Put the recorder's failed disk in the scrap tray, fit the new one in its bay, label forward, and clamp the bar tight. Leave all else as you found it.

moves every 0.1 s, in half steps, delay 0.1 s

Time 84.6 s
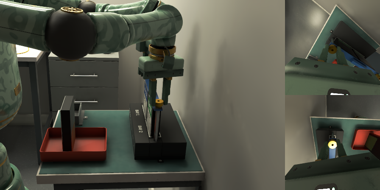C523 R514591445500600499403500475026e467534390 L507592508501600500538500407025e448550549

R496498504501622499500 L496500496500606503500
R496498504501614499500 L496500496500602503500
R496498504501582499500 L496500496500576503500
R496498504501546499500 L496500496499544501500
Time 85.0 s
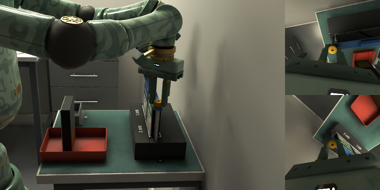C523 R514591446500600499419500559026e467538391 L507592508501600500463500407025e448554546

R496498504501520499500 L496500496499518501500
hold
hold
R497498503501448501510 L496500496500458500510
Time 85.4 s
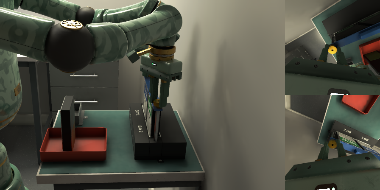C523 R514591446500600499434500575026e467540391 L507592508501600500445501416025e448555546

R497498503501398501500 L496500496500414500500
R497498503500378500500 L497500497500394500500
R499498501500378500500 L500500500500392500500
R500498500500378500500 L499498501500392500500
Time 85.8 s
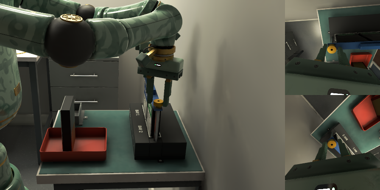C523 R513591446500600500404500527036e467536391 L507592508500600500492500400035e448552547

R499500499500378500500 L499498501501394499500e500490508
R499498499500378500500 L499498501500394497500
R499498499501378501500 L499498499500394497500
R500498500501378501500 L500498500501394499500
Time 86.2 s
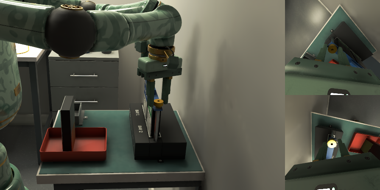C523 R513591446500600500419500441036e468532391 L507592508500600500565500424035e449550549

R500500500500378500500 L500498500500394500500
R499498499500380500500 L499498501500394500500
R497498500500378500500 L499498501501394499500
R499498499500378500500 L499498499500394497500
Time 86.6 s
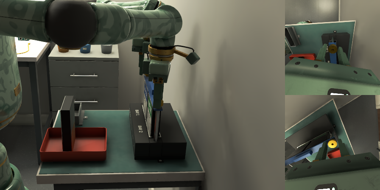C523 R514591446500600500496500400036e468528391 L507592508500600500600500492035e449545551

R500498500500378500500e500492503 L499498499500394497500
R500498500500378500500 L499500501500394500500
R499500501499378501500 L499498501500394500500
R497500500499378501500 L500498500499394499500
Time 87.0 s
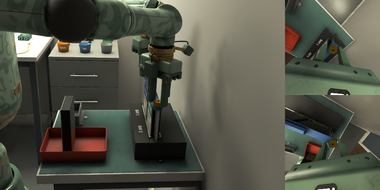C523 R514590446500600500576500435036e468525391 L507592508500600500576500565035e450541552

R500498500501378501500 L500498500500394497500
R499498499501378501500 L499498501501394499500
R499498499500378500500 L499498499500394500500
R499500499500378500500 L500498500499394499500
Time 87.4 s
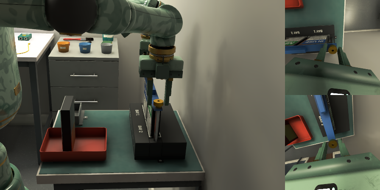C523 R514591446500600500598500518036e468522392 L507592508500600500509500600035e450537553

R499500501499378501500 L500498500500394497500
R500498500499378501500 L499498501501394499500
R500498500501386501500 L499498499500400500500
R499498499501416501500 L499500499499426499500e500496503
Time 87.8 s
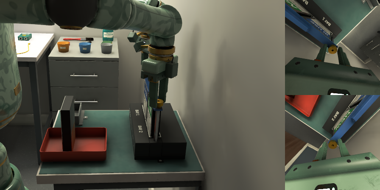C523 R514591446500600500547500589036e468520393 L507592508500600500436500577035e451533553

R499500499500460500465 L499498499500464497465
R499500501499530499500 L499500501500524500500
R500498500499590499500 L499498501501578501500
R499498499500618500500 L500500500501602501500
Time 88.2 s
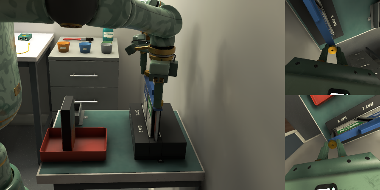C523 R514591446500600500521500598026e468519393 L507592507500600500418500558025e451533553

R499498499500622500500 L500500500500608503500
R499498499500622500500 L500500500500608503500
R499498499499622499500e500516497 L500500500500608503500
R497498497499624499500 L500500500501608501500
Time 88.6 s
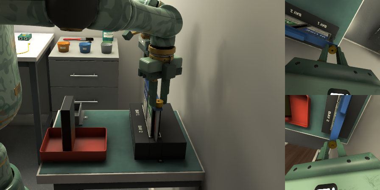C523 R514591446500600500588500547026e468521392 L507592508500600500481500598025e450537553

R496498499500624500500 L499500499500608500500
R496498499501622499500 L500500497500606500500
R496498499500622497500 L500500497499606501500
R494498497499622499500 L500500497500608503500
